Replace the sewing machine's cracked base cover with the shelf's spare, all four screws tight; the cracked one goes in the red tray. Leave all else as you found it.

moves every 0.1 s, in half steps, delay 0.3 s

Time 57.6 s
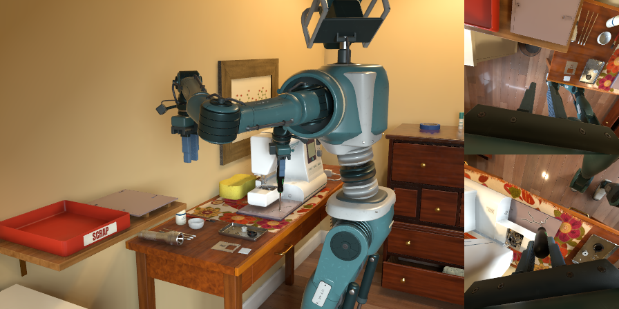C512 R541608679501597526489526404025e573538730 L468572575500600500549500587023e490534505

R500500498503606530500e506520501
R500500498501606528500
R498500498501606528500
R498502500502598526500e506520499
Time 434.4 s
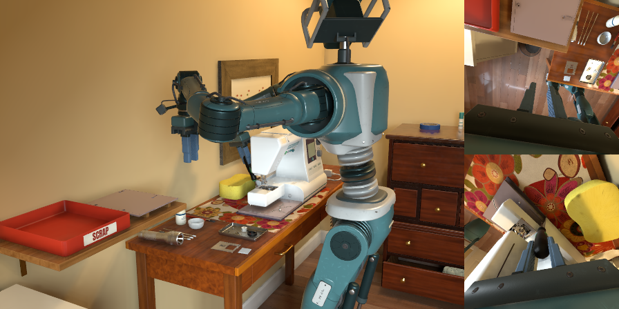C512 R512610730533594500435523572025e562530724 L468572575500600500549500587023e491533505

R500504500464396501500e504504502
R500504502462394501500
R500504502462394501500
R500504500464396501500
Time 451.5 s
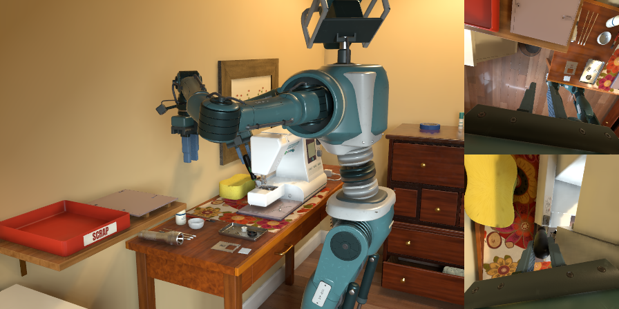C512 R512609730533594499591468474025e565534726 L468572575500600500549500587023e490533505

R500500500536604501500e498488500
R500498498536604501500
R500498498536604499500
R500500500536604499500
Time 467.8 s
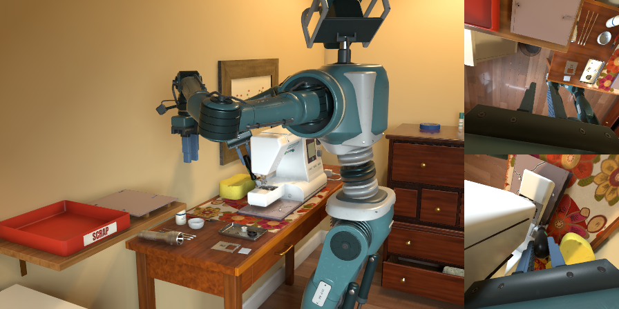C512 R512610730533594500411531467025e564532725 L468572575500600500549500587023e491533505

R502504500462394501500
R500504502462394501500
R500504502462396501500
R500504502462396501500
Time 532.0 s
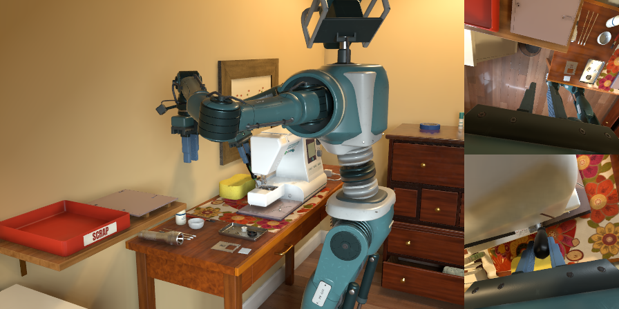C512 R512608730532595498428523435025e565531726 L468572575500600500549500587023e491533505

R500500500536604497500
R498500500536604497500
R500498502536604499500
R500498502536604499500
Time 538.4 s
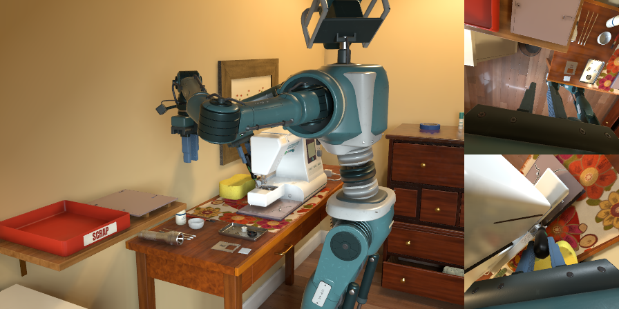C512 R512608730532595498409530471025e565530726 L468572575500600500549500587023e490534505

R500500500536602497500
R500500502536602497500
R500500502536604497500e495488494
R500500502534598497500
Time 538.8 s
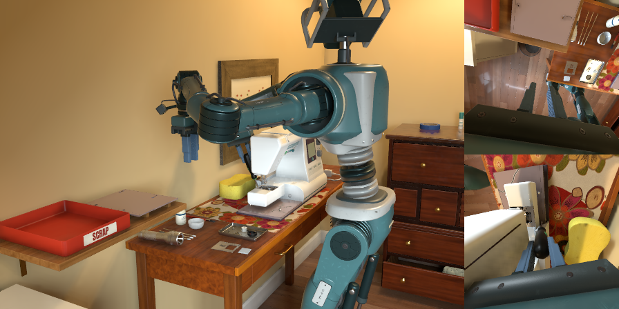C512 R512608730532595498419528551025e564529725 L468572575500600500549500587023e490534505

R502502500522560498500
R504506500510520499500
hold
hold
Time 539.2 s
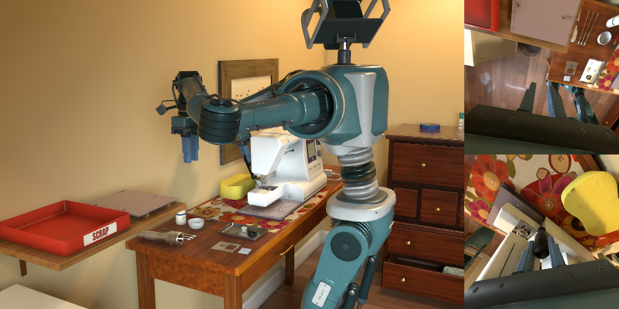C512 R512608730532595498475510596025e563527725 L468572575500600500549500587023e490534505

R500504502486456499500
R500504500470412501500
R500504500464396501500
R500504500464394501500
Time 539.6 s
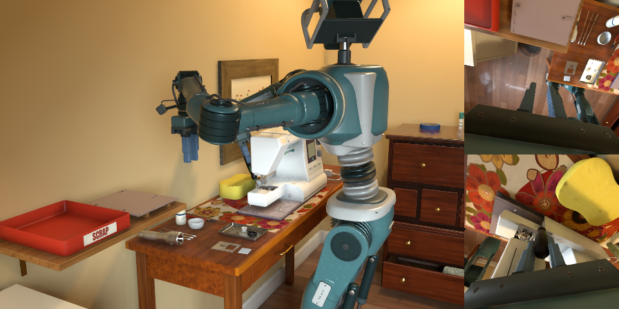C512 R512609730531595499479508597025e563527725 L468572575500600500549500587023e490534505

R500504500464394501500
R502504502464396501500
R502504502462396503500
R502504502462394503500e506504503
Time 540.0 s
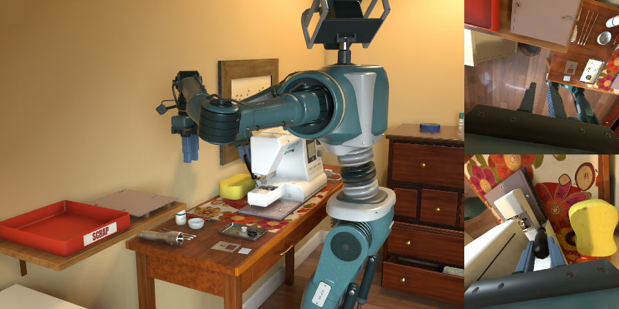C512 R512609730532595499422527556025e564529725 L468572575500600500549500587023e490534506

R502504500464394501500
R502504500464394501500
R502504502464394501500
R502504502462396501500
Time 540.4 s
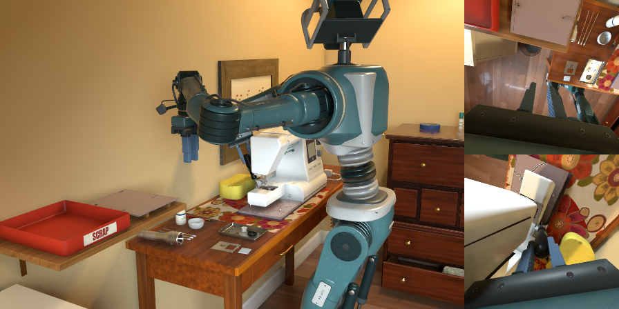C512 R512609730532595498408531477025e564531725 L468572575500600500549500587023e490534505

R502504502464396501500
R502504502464394501500
R502504502464394501500
R500504502464396501500e502500500
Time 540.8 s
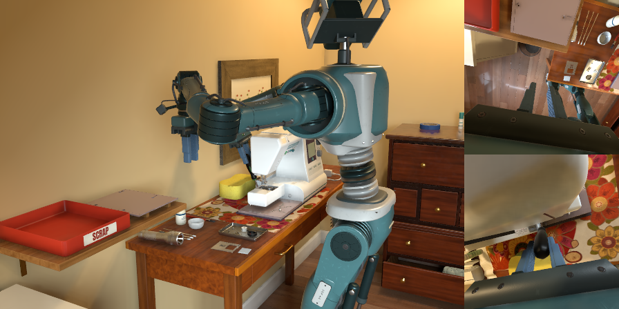C512 R512609730532595499453515413025e565532726 L468572575500600500549500587023e490534505

R500504502464396501500
R500504502464396501500
R500504500464396501500
R502504500464394501500
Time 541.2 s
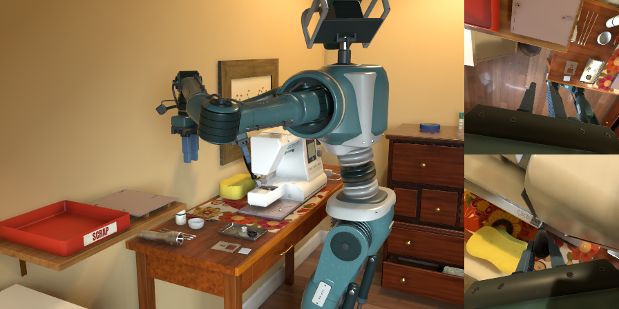C512 R512609730532595499529489405025e565533726 L468572575500600500549500587023e490534505

R502504500464394503500
R500504502464396501500
R500504502464396501500
R500504500464396501500
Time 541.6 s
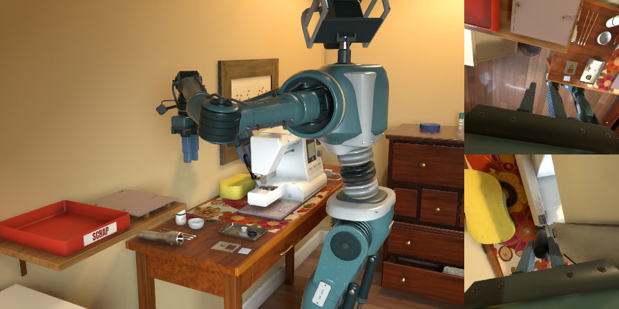C512 R512609730532595499590469469025e566535726 L468572575500600500549500587023e490534505

R500504500464396501500e504500500
R500504500464396501500
R500504500464396501500
R500504500466402501500
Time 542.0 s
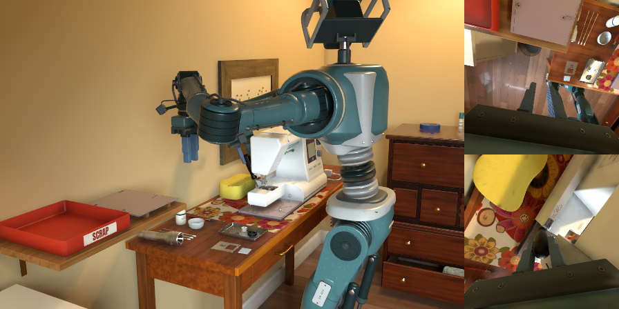C512 R512609730532595499583473549025e566536726 L468572575500600500549500587023e490534505

R500500500478440502500
R500496500496486500500
R500496500514540501500
R500496502528582499500
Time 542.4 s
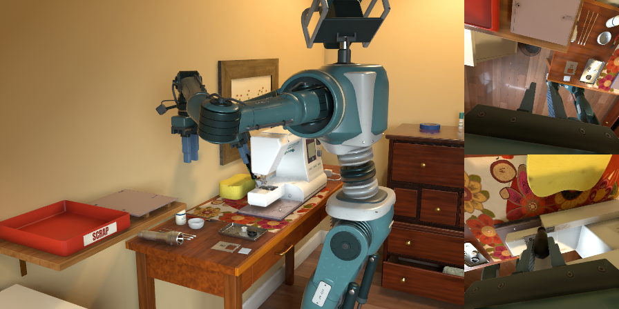C512 R512609730532595499533490594025e566536726 L468572575500600500549500587023e490534505

R500496502534600499500e500488500
R500498500536604499500
R500500500536604497500
R502500500536604497500
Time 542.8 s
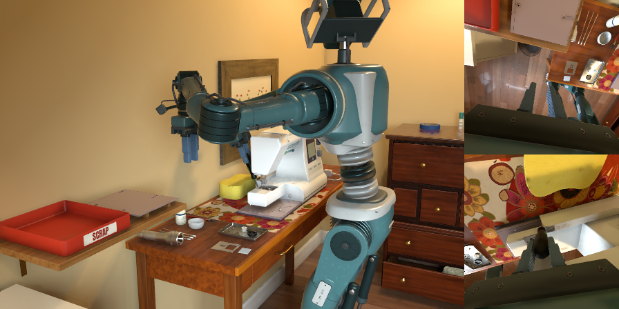C512 R512608730532595498561481577025e566535726 L468572575500600500549500587023e490534505

R502498500536604499500
R502498500536604499500
R500498500536604499500
R500500500536604499500
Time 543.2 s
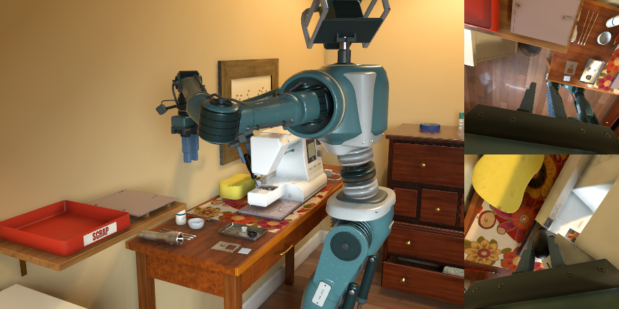C512 R512608730532595498595468505025e566534726 L468572575500600500549500587023e490534505

R500500500536604499500e498488500
R500500500536604499500
R500498500536604497500
R500498500536604497500
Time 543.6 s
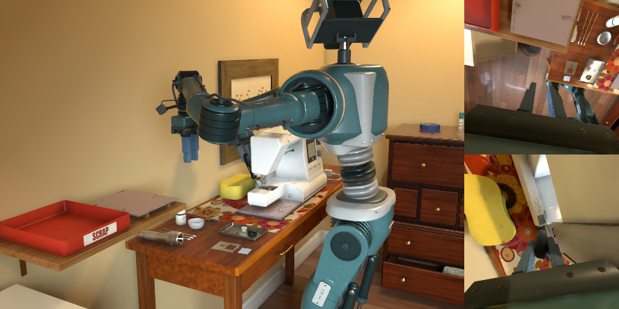C512 R512608730531595498567477430025e566533726 L468572575500600500549500587023e490534505

R502500500536604499500
R502500500536602499500
R500500500536602497500
R500500500536604497500
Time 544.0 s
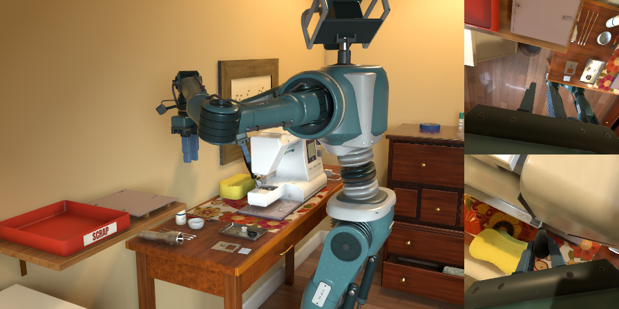C512 R512608730532595498496500400025e566532726 L468572575500600500549500587023e490535506

R500500500536604497500e496490496
R500500500536604497500
R500498500538604497500
R500500500538604497500
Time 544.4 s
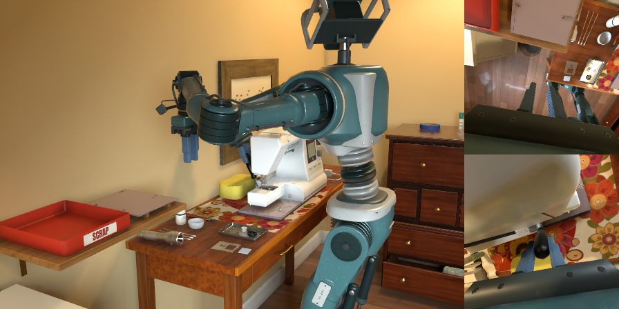C512 R512608730531595498434520427025e566532726 L468572575500600500549500587023e490535506

R500500500538604499500
R500500500536604499500
R500498502536604497500e493488495
R500498502536604497500
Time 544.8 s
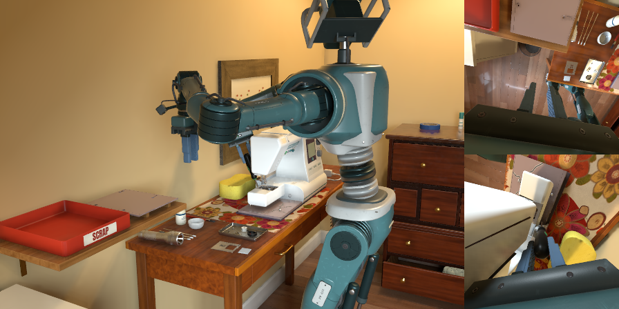C512 R512608730532595498406532512025e565530726 L468572575500600500549500587023e490534505

R500498502536604497500
R502500500534596497500
R502504500522560498500
R502506500
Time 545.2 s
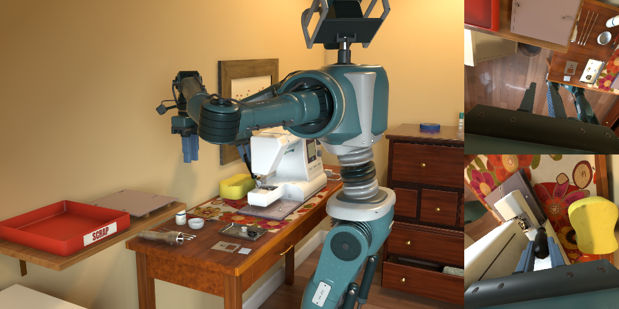C512 R512608730531595498446520582025e564528725 L468572575500600500549500587023e490534505

R502506502
hold
hold
R500504500486456499500
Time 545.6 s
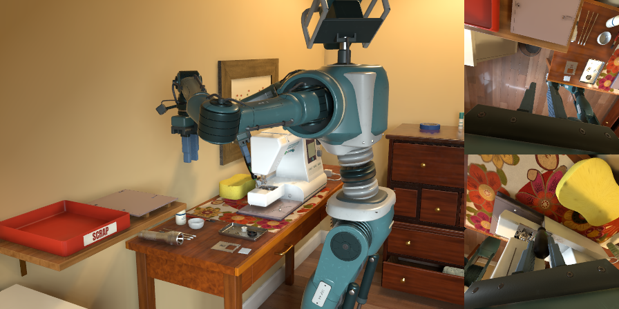C512 R512609730532595498479509597025e564528725 L468572575500600500549500587023e490534505

R500504500472412501500
R500504500466396501500
R502504500464396501500
R502504502464396501500
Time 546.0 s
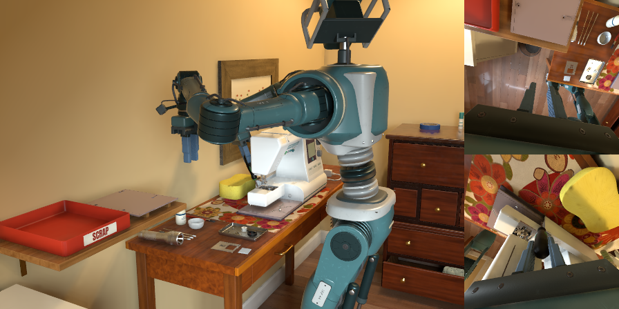C512 R512609730532595499450518585025e563529725 L468572575500600500549500587023e490534505

R502504502464394501500
R502504502462394501500e506502501
R502504502462394501500
R502504500464394501500
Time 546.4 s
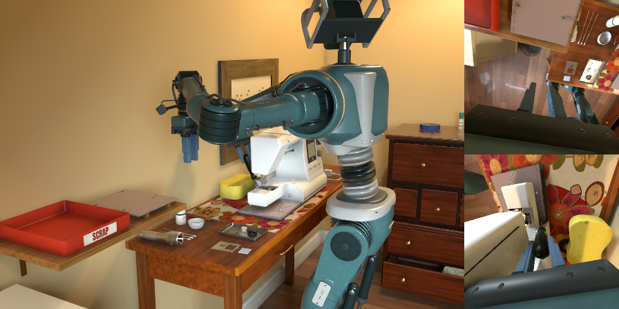C512 R512609730532595499409531529025e564530725 L468572575500600500549500587023e490534505

R502504500464396503500
R502504502464396503500
R502504502464396501500
R502504502464394501500
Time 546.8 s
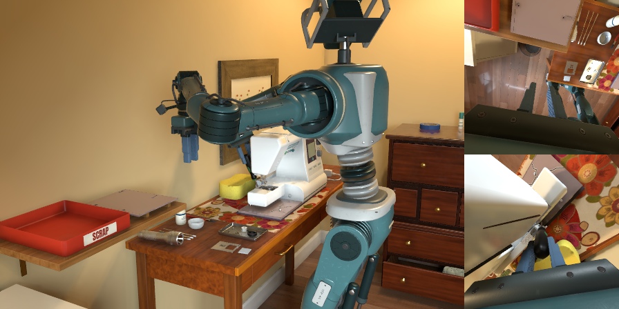C512 R512609730532595499424525440025e565531726 L468572575500600500549500587023e490534505

R502504502462394501500
R502504502464396501500
R502504500464396501500e504498502
R500504502464396501500
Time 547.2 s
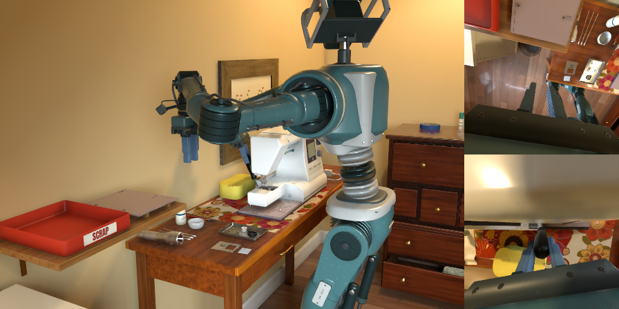C512 R512609730532595499491502400025e565533726 L468572575500600500549500587023e490534505

R500504502464396501500
R500504502464394501500
R502504500464394501500
R500504500464396501500
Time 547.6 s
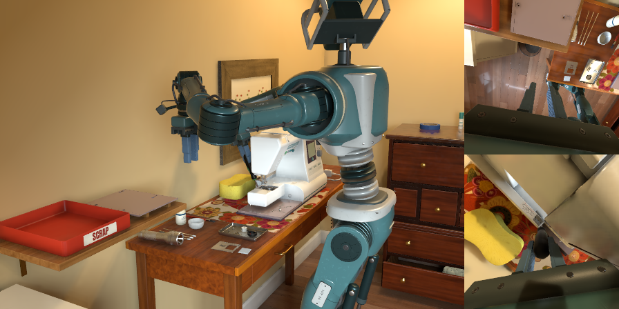C512 R512609730532595499563478426025e565534726 L468572575500600500549500587023e490535506

R500504502464396501500
R500504502464396501500
R500504500464396503500
R500504500464396503500e504502502
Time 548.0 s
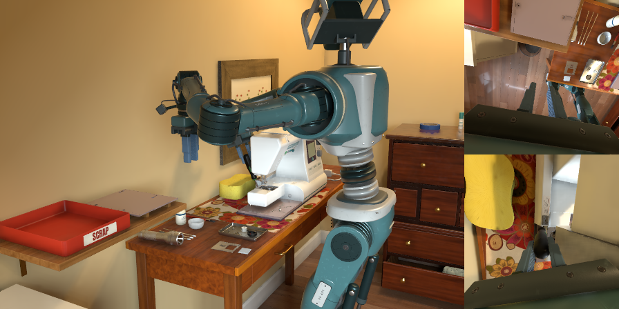C512 R512609730532595499595468500025e566535726 L468572575500600500549500587023e490535506

R500504500464396501500
R500504500464396501500
R500504500466404501500
R500500502478440502500
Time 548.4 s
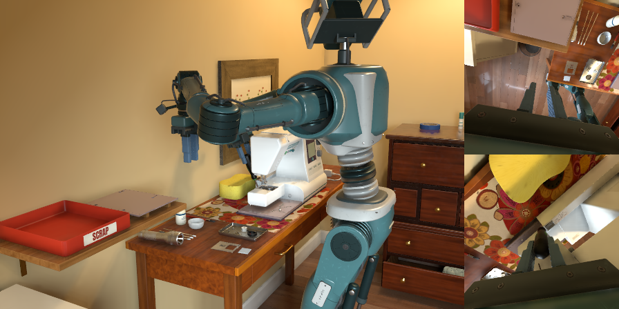C512 R512609730532595499571477566025e566536726 L468572575500600500549500587023e490534506

R500496502494486501500
R500496500514540501500
R500496500530582499500e500486500
R500498500534600499500
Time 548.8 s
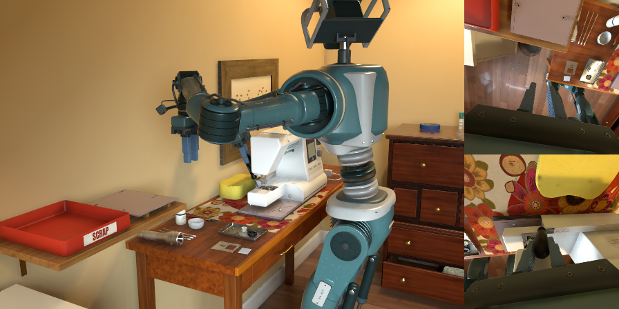C512 R512609730532595498526493596025e566536726 L468572575500600500549500587023e490534505

R500498502536604499500
R502500502536604499500
R502498500536604499500
R502498500536604497500
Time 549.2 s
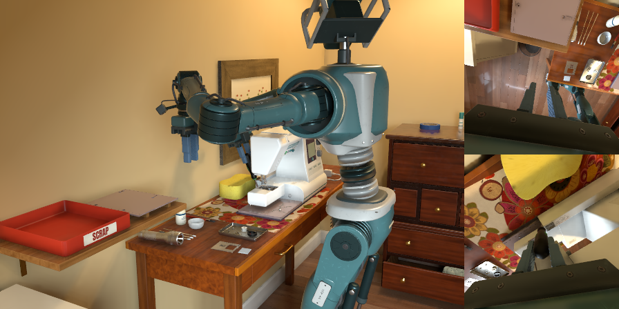C512 R512608730532595498575476562025e566535726 L468572575500600500549500587023e490534505

R500498500536604497500
R500500500536604499500
R500500500536604499500
R500500500536604499500e496488498
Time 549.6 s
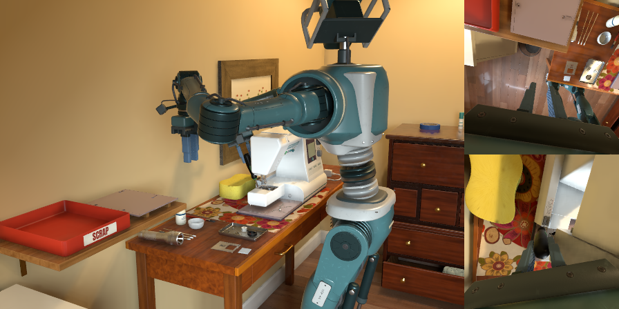C512 R512608730532595498591469474025e566534726 L468572575500600500549500587023e490534505

R500498500536602499500
R500498500536602499500
R502500500536604497500
R502500500536604497500
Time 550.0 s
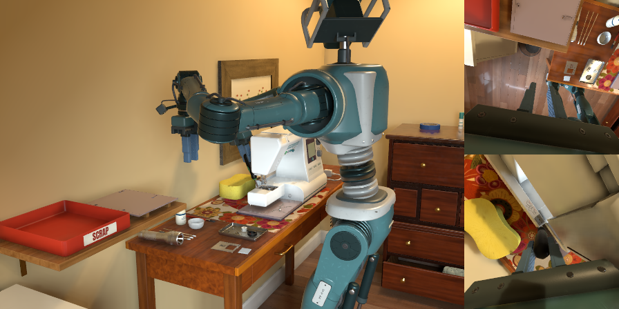C512 R512608730531595499544484411025e566532726 L468572575500600500549500587023e490534505

R500500500536604497500
R500500500536604499500
R500498500538604499500
R500498500536604497500e496488496 Le498500500
